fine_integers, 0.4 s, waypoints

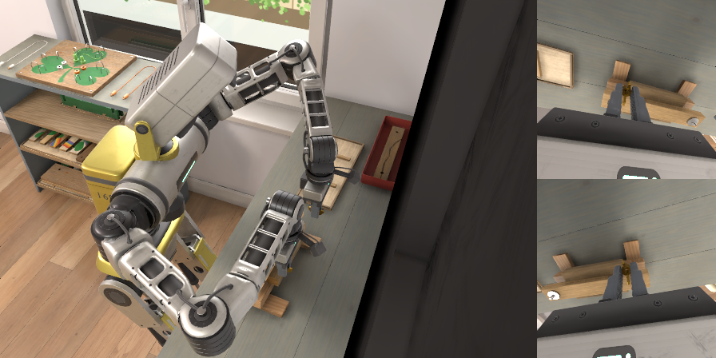R 375 -90 163, 0 0 -100, -12 -99 0, 15. L 409 110 163, 0 0 -100, -11 -99 0, 15. Base. Camera 532 -759 1115, -20 69 -69, 96 28 0
37505,-8958,16291,-31354,1834,-73,1494,40857,10998,16262,31354,-1670,48,1494,0,0,0

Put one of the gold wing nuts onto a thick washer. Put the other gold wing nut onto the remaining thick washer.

32344,-9171,16949,-31318,-2555,57,2,36017,12820,16955,31298,2695,-7,2,8,-3,-1
